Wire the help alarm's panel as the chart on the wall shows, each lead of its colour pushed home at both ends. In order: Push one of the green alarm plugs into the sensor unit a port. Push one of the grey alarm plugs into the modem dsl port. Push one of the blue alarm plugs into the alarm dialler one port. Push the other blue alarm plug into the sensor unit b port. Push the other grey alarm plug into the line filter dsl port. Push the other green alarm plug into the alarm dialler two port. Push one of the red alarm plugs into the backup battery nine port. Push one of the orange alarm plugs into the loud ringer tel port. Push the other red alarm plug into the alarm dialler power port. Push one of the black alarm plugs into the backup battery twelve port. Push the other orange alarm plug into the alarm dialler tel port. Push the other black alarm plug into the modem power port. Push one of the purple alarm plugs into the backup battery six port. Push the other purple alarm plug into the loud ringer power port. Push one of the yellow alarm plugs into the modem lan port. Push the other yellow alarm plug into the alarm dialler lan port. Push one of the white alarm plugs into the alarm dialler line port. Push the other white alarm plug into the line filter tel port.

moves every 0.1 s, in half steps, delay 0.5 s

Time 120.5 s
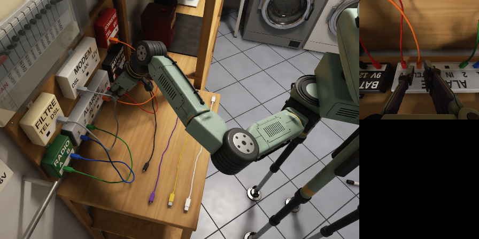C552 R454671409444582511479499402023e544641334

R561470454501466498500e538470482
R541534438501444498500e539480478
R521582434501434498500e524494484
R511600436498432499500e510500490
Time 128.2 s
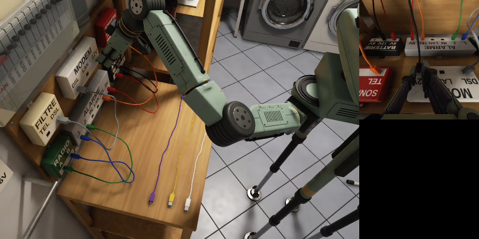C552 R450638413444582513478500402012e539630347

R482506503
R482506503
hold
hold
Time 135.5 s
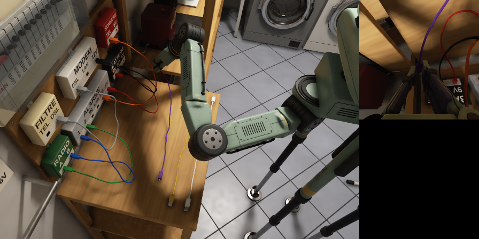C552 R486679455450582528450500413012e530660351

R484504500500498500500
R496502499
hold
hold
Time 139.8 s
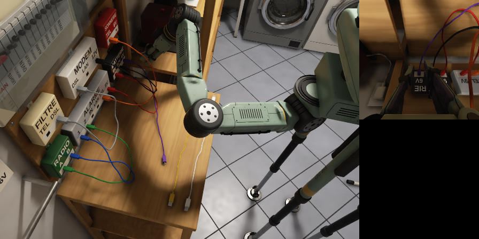C552 R481672458443581512479500402023e526650366

R566520411500450497500e526462472
R532524402498438496500e534450471
R508526400498432496500e534452471
R497526404498432499500e524474474
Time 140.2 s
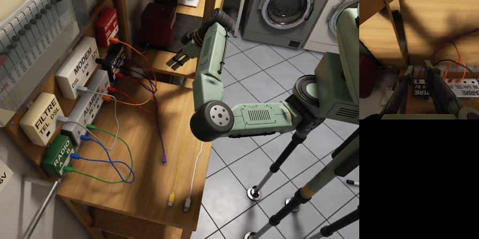C552 R507672451442581511482500402023e530642357

R488530405498432499500e518492476
R484532404498432499500e516500472
R483532405500432500500e516504472
R484532409500434500500e517502473
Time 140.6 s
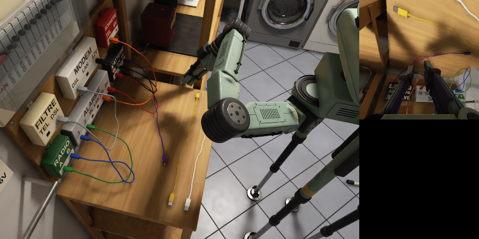C552 R518676432443581489519500402023e537631350

R483534411500434500500e528480476
R482534409498434499500e528478476
R482534409500434500500e522498474
R480538411500436500500e514518470
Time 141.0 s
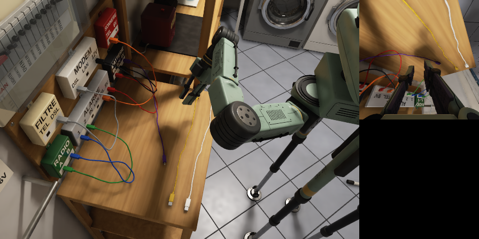C552 R516682412455582464563500422023e542628344

R475542411500436500500e509524474
R467542421500440500500
R457540449500456500500
R446538474500472500500e479516516
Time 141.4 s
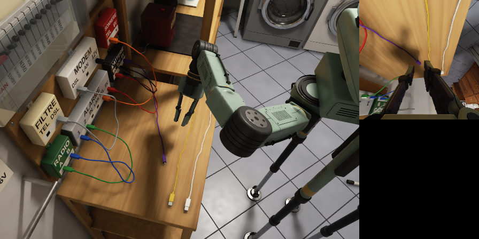C552 R512689393478582447592500461023e547626339

R455526494499488502500e481496526
R469514503e487490523
R485506506e494490513
Re499494504
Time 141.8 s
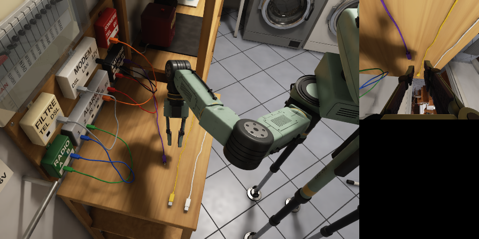C552 R506698375503582443600500506023e549631333

hold
hold
R500500500
hold
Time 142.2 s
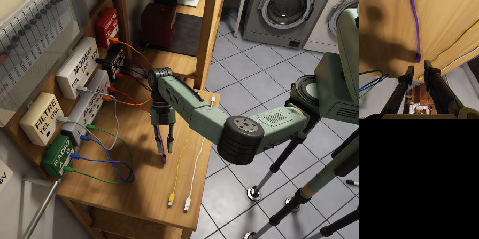C552 R498703373509582443599500515023e545632337

R500502500
R500512497
R502522494
R504532493
R502534494
R501528496
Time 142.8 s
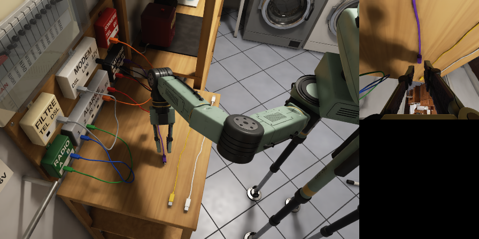C552 R498703374508582443599500514023e545632337

R498518499
R500508500
R500502500500500500477
hold
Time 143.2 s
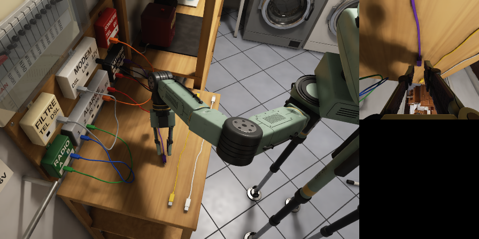C552 R498707373508582443599500514023e544634337

R500502500
hold
hold
hold
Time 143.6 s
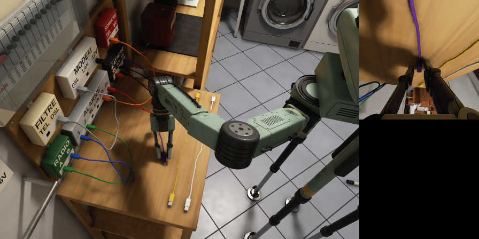C552 R498711372508582443599500514023e543636336

hold
hold
R500498500
R500490503
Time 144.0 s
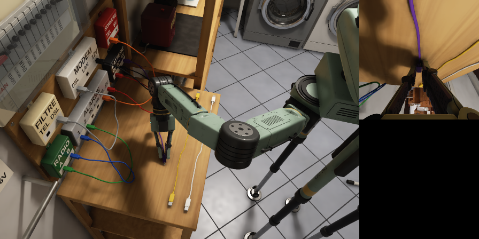C552 R498712372508582443599500514012e543636336

R499478507500502500500
R502460517500508500500e505474509
R503442531500518500500e507462514
R506428552500536500500e509454518
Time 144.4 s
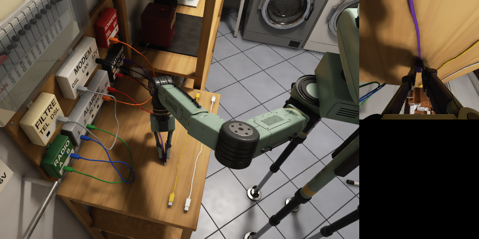C552 R498712372508582443599500514012e543636336

R509422567500550500500e509452520
R506416578500560500500e511452525
R498414581498562499500e510456526
R485414584498560499500e504464529
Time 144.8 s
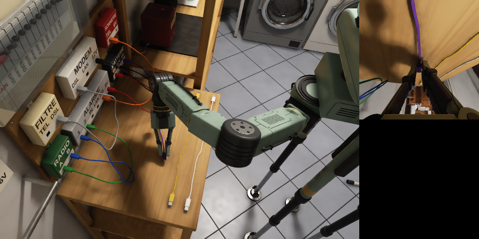C552 R498707374507582443599500512012e544634337

R474416582500558500500e497478526
R463414586500558500500e481504523
R461418582500556500500
R460420583500556500500
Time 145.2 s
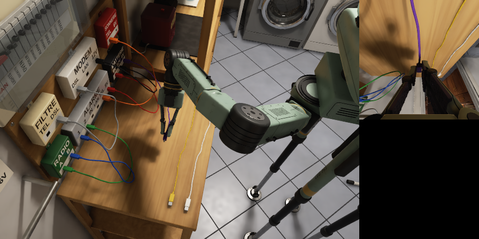C552 R500691387487582444598501478012e546624341

R461416585500558500500
R464418584502558501500
R465420586502560501500e476516529
R464424590500562503500
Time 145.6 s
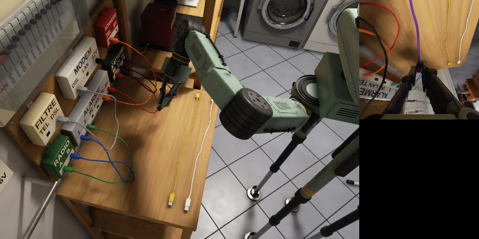C552 R495672405465582455579500438012e545619347

R463436592499564502500
R458450592500562503500
R453466588502558501500e465536546
R443482572502546501500e465542546
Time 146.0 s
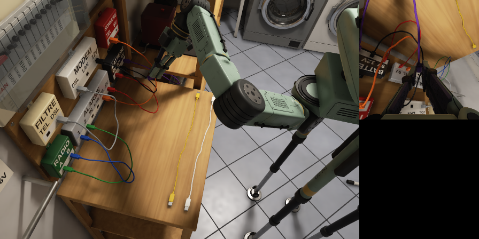C552 R487655423450582473547499412012e542618354

R442498551502530501500e477528538
R453502529502514501500
R470502511
R485502503
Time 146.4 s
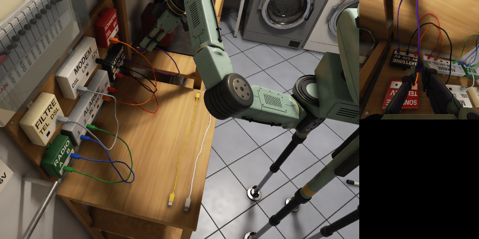C552 R479640442443582497503499400012e537621362

R494502501500500500500
hold
R500502500500500500500
hold
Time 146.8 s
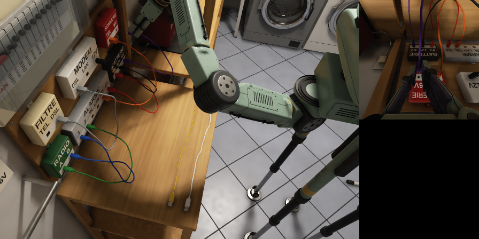C552 R468638454444582512479500402012e532627371

hold
hold
hold
hold
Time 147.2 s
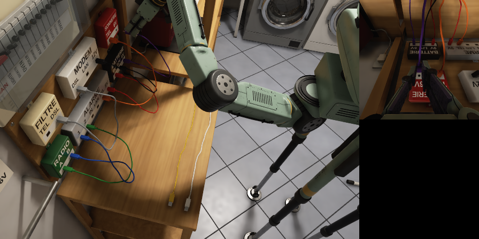C552 R466638455444582512479500402012e531627372

R492500501
R483500502
R479500503
R478500505
R482500503
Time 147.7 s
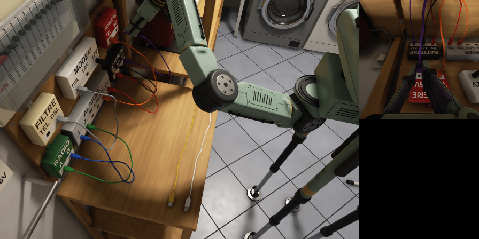C552 R466638455444582512479500402012e531627372

R485500503
R487498503
R487500503
R490502502
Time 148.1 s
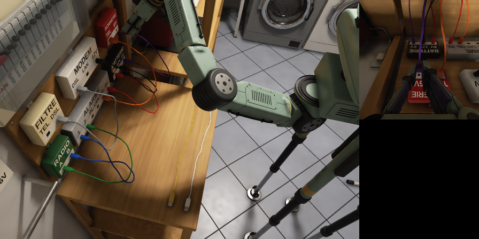C552 R464638455444582512479500402012e531628373

R490504502
R487506503
R486506501
R485506503
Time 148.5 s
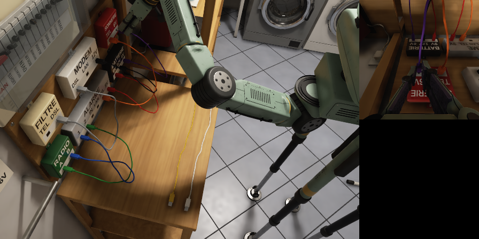C552 R460638456444582512479500402012e530628376

R485506503
R482506503
R482506503
R486506501
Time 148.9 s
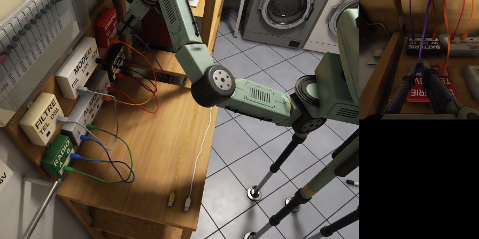C552 R459638456444582512479500402012e530628377

hold
hold
R492502501
R497498500500502503511
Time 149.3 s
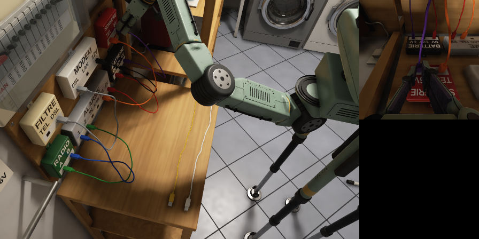C552 R458638456445582512479500402012e530628378

R498498499
hold
R501500498
R503500500
R508492499e505490494
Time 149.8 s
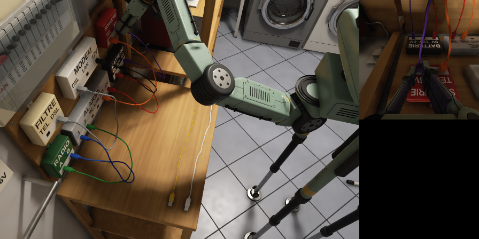C552 R458638456445583512479500402012e530628378

R517484496
R539474491
R563472487
R591476482500502500500e518484453
